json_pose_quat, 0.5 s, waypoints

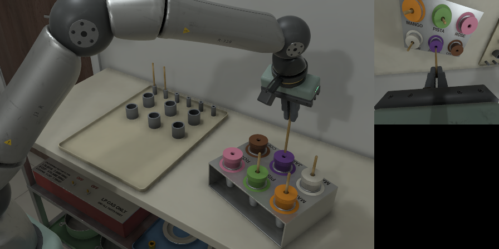R 581 -378 239, 34 0 -94, 0 100 -1, 5. Base. Camera -154 -628 735, 66 49 -57, 58 -81 -2
{"arm": {"position": [0.581, -0.378, 0.239], "rotation": [0.172, -0.003, 0.985, -0.003], "gripper": 0.005}, "base": [0.000, 0.000, 0.000]}

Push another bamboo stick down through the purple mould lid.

{"arm": {"position": [0.582, -0.376, 0.181], "rotation": [0.172, -0.003, 0.985, -0.002], "gripper": 0.000}}
